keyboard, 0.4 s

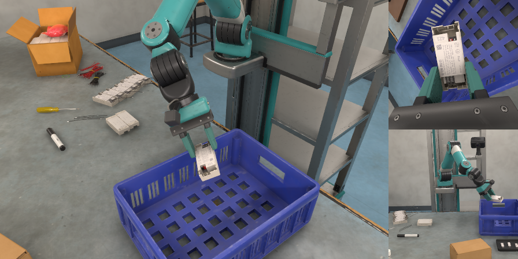R 14 439 538, 38 82 -42, -92 37 -10, 40. Camera 1394, -1 59 81, 100 1 0

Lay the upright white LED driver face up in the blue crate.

> d9 f10 s47 k4 q13 j10 x39
